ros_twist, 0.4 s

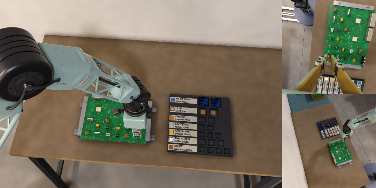R 450 -576 957, 1 -2 -100, 100 -1 1, 16. Base. Camera -82 -637 2223, 49 4 -87, 7 -100 -1

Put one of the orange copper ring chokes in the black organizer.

twist: {linear: {x: -0.001, y: 0.002, z: -0.002}, angular: {x: 0.00, y: 0.00, z: 0.00}}
gripper: {position: 0.016}
cmd_vel: {linear: {x: 0.000, y: 0.000}, angular: {z: 0.000}}
